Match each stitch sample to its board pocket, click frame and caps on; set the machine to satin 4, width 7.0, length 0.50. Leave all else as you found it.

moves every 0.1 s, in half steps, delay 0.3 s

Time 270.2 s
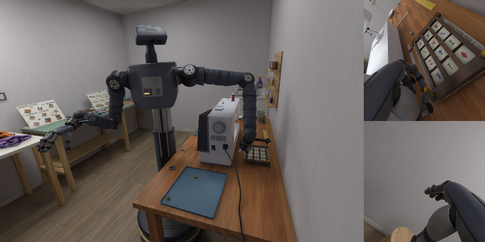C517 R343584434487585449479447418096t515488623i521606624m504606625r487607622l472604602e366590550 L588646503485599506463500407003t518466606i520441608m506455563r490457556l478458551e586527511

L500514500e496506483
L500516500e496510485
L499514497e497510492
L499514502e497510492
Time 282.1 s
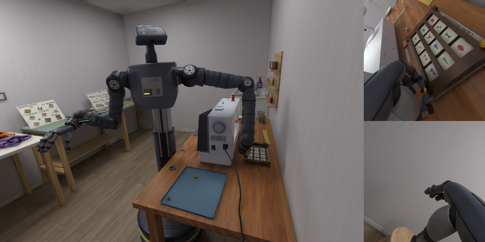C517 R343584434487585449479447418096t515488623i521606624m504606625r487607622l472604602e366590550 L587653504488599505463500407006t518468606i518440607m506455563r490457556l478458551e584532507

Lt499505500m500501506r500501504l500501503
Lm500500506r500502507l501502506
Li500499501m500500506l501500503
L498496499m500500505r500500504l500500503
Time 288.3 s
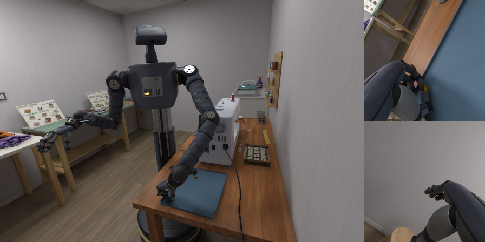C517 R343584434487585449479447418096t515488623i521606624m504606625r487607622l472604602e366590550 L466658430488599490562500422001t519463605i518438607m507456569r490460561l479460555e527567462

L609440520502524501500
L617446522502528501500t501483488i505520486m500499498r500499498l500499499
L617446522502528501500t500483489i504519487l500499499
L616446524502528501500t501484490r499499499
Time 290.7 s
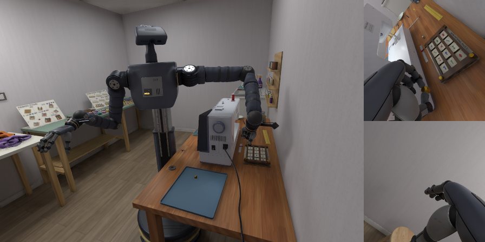C517 R343584434487585449479447418096t515488623i521606624m504606625r487607622l472604602e366590550 L586618488485599505465500406002t518464605i518439608m507455563r490457556l478458551e588516520

L538534619e497476532
L538534619500500500500e498482521
L538534619
L538534619
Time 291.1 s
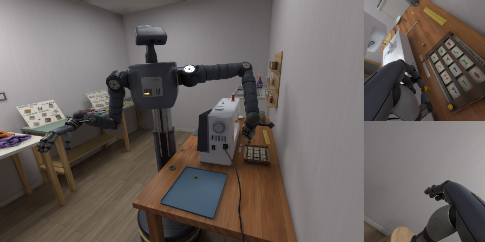C517 R343584434487585449479447418096t515488623i521606624m504606625r487607622l472604602e366590550 L595626513485599506464500407002t518464605i518439608m507455563r490457556l478458551e587510528

L539534617t500486492i504518488
L538536610
Re500498500 L533538597e503538458
L521546563
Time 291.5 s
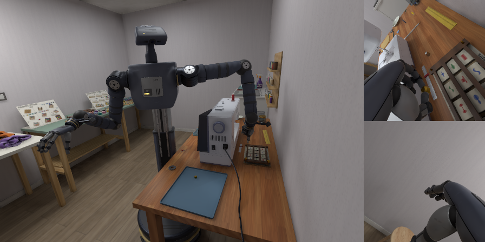C517 R343584434487585449479447418096t515488623i521606624m504606625r487607622l472604602e366590550 L602633536485599506464500407002t518464605i518439608m507455563r490457556l478458551e587509529

L508550532
L502534505
hold
hold
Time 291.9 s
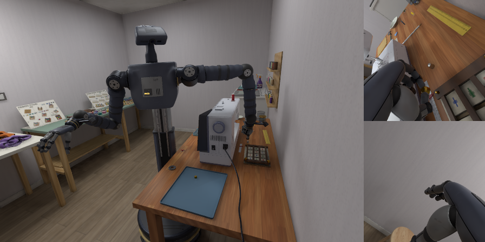C517 R343584434487585449479447418096t515488623i521606624m504606625r487607622l472604602e366590550 L609643556485599506464500407002t518464605i518439608m507455563r490457556l478458551e588520520

hold
L492502503499500497500
L489506506498500495500
L491510505
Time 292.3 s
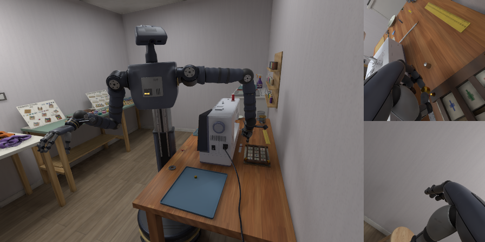C517 R343584434487585449479447418096t515488623i521606624m504606625r487607622l472604602e366590550 L609646557485599506464500407002t518464605i518439608m507455563r490457556l478458551e587522519

L496514500
L498516499
L500516500
L500516500
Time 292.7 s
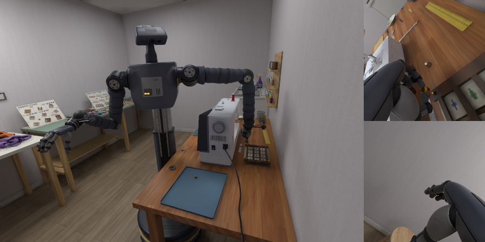C517 R343584434487585449479447418096t515488623i521606624m504606625r487607622l472604602e366590550 L607647557488599505464500407002t518464605i518439608m507455563r490457556l478458551e587523519

L500514500
hold
hold
Lt501484492i504518487
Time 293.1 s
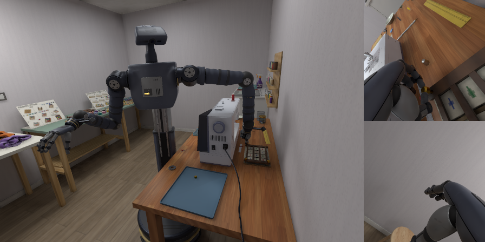C517 R343584434487585449479447418096t515488623i521606624m504606625r487607622l472604602e366590550 L607650557488599505464500407003t517465605i518439607m507455563r490457556l478458551e587527517

hold
hold
L499496497t502483491
L499488497
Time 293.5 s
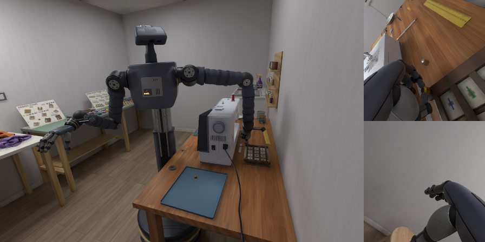C517 R342585434487585449479447418096t515488623i521606624m504606625r487607622l472604602e366590550 L607651558488599505464500407003t517465605i518440607m507455563r490457556l478458551e587527517

L500478500
L502474501
L503478499
L505484498
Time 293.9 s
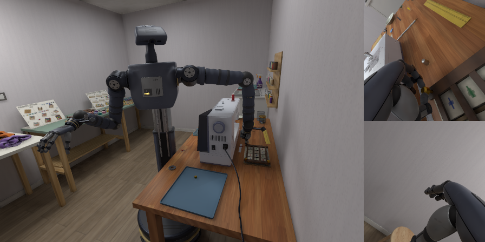C517 R343584434487585449479447418096t515488623i521606624m504606625r487607622l472604602e366590550 L607650557488599505464500407003t517465605i518440607m507455563r490457556l478458551e587525518

L505492498
hold
hold
hold
